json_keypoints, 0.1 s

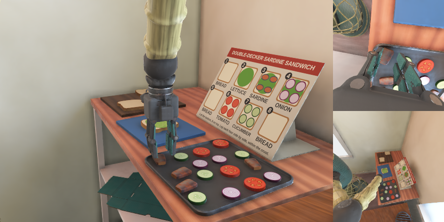R 526 -341 46, 1 0 -100, 92 -38 1, 38. Base. Camera 40 -897 394, 64 70 -32, 74 -67 0
{"arm": {"points": [524.0, -340.8, 165.7, 498.5, -329.9, 45.3, 552.5, -352.1, 46.0]}, "base": [0.0, 0.0, 0.000]}

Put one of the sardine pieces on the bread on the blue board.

{"arm": {"points": [522.6, -341.2, 162.0, 497.2, -330.3, 41.7, 551.1, -352.5, 42.4]}, "base": [0.1, 0.0, 0.000]}
